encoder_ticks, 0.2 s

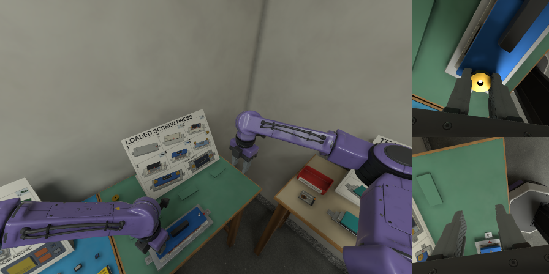R joints 107 60 74 101 -49 -106 -39, 509 -291 175, 0 0 -100, -93 -38 0, 44. L joints 108 28 57 122 -69 -72 -119, 367 70 50, 0 0 -100, -74 -68 0, 27. Torso joints 740. Base. Camera 132 -26 669, 75 -24 -62, -30 -95 0
3264,2730,2890,3201,1493,845,1609,44,3272,2371,2692,3432,1259,1231,695,27,740,0,0,2048

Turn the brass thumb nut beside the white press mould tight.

3263,2729,2890,3200,1492,846,1608,44,3240,2387,2720,3429,1250,1198,443,17,741,0,0,2048
